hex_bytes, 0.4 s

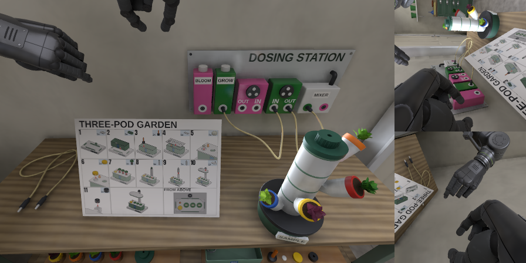R -77 43 357, -5 77 64, -100 -1 -7, 13, tips 15 27 124, 15 66 125, 6 44 74, -10 40 66, -22 39 60. L -259 146 381, 18 71 68, -96 0 26, 13, tips 15 -27 124, 15 -67 126, 7 -43 74, -10 -40 66, -21 -39 59. Base. Head 0 33. Camera 549, 0 61 79, 100 0 0

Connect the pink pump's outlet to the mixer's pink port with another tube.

8007FF800800800800DC28008008008008008008008008008008008008008008008007FF800800800800DC78008008008008008008008008008008008008008008007D8D9B81B800800
